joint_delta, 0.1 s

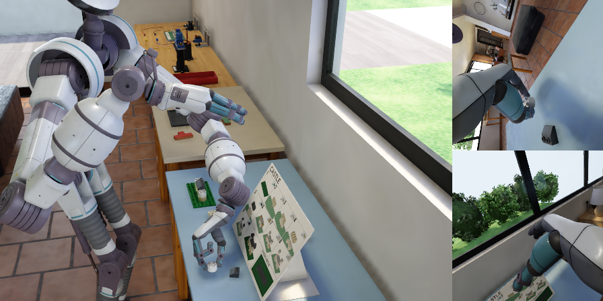R joints 19 61 32 126 -109 72 -111, 574 -441 630, 49 63 -60, 85 -52 14, 119, tips 21 -14 152, 30 130 154, 6 130 155. L joints 66 -1 -87 68 101 -52 -118, 530 -376 52, 25 -54 -81, 91 41 1, 13, tips 21 -34 153, 23 -80 155, 9 -54 83. Torso joints 546. Base. Camera 771 -1630 1135, -13 88 -46, 99 15 0

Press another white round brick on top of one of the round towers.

R500500500500500500500500t500500500 L503570492592494505523487t502480494i503520494m500500497 B500500500
